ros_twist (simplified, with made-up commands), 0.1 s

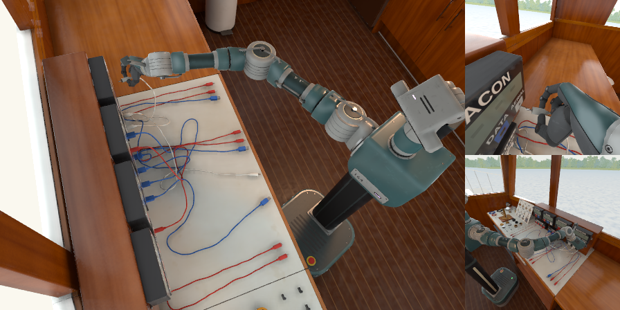R 457 -812 996, 47 -17 -87, -33 -94 1, 2, tips 17 34 107, 24 56 108, 6 45 62, -10 43 56, -22 42 51. Base. Camera 745 -10 1985, -35 -30 -89, -76 64 8

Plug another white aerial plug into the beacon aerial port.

twist: {linear: {x: 0.009, y: -0.005, z: -0.006}, angular: {x: 0.00, y: 0.00, z: 0.00}}
gripper: {position: 0.000}
thumb: {thumb_x: 0.001, thumb_y: -0.025, thumb_z: 0.010}
index: {index_x: -0.009, index_y: 0.026, index_z: 0.015}
middle: {middle_x: 0.000, middle_y: 0.000, middle_z: 0.000}
ring: {ring_x: 0.000, ring_y: 0.000, ring_z: 0.000}
little: {little_x: 0.000, little_y: 0.000, little_z: 0.000}
cmd_vel: {linear: {x: 0.000, y: 0.000}, angular: {z: 0.00}}
